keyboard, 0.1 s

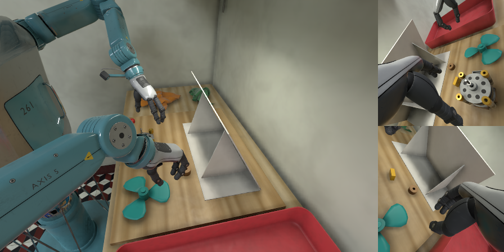R -52 381 295, -1 100 0, 82 0 57, 27, tips 15 26 124, 24 68 125, 6 68 125. L -146 365 562, 0 100 0, -80 0 60, 96, tips 15 12 123, 23 -105 125, 6 -106 125. Base. Camera 547, 0 60 80, 100 -1 0

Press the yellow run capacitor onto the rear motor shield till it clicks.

R> x1 L> f2 x12 thumb 0 -5 0 index -1 5 0 middle 0 1 0
